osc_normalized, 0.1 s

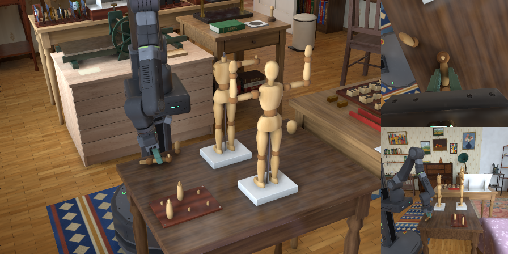R 466 -70 763, 3 26 -97, 100 -10 1, 18. Base. Camera 1894 -256 1638, -87 19 -46, 24 97 -5

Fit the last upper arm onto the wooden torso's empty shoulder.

[0.005, 0.006, 0.116, 0.001, 0.000, -0.085, 0.74, 0.000, 0.000, 0.000]
